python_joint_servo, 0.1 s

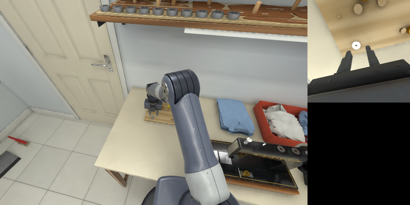R joints -30 59 67 0 54 28, 537 274 61, -1 -1 -100, 4 -100 1, 38. Torso joints 542. Base. Camera 19 171 766, 65 13 -75, 20 -98 0
arm.servo_j([-0.523, 1.036, 1.170, -0.008, 0.945, 0.490])
arm.gripper.move(0.038)
torso.move(0.542)
base.move(0.000, 0.000, 0.000)

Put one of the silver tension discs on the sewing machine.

arm.servo_j([-0.530, 1.059, 1.140, -0.005, 0.946, 0.495])
